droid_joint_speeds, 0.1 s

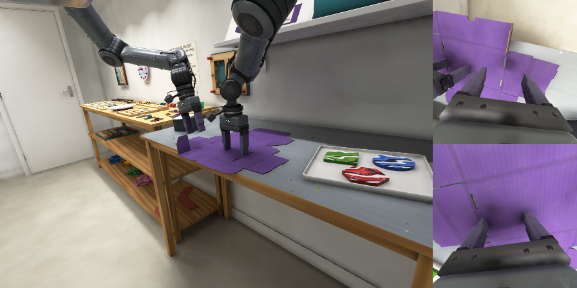R joints 44 17 -80 71 -67 -38 132, 409 -76 815, 0 0 -100, 1 100 0, 76. L joints 37 35 -70 96 -66 -33 131, 368 99 873, 0 -24 -97, 1 97 -24, 76. Torso joints 665. Base. Camera -108 -612 1083, 60 74 -31, 76 -65 -9

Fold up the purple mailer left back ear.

[0.00, 0.00, 0.00, 0.00, 0.00, 0.00, 0.00, 0.19, 0.31, -0.25, 0.03, -0.79, -0.11, 0.15, -0.37, 0.19, 0.000, 0.000, 0.000, 0.00]
